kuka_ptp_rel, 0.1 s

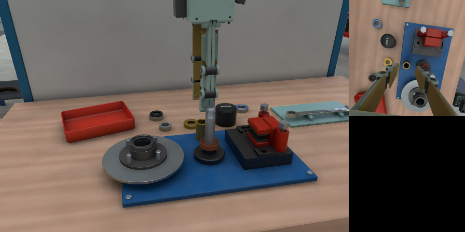R joints 33 43 93 0 44 -123, 728 -462 127, 0 0 -100, -100 0 0, 57. Torso joints 145. Camera 144 -305 372, 89 -14 -44, -16 -99 -3

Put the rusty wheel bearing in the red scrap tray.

PTP_REL {A1 0.23, A2 -1.36, A3 0.33, A4 0.00, A5 1.05, A6 -0.23}
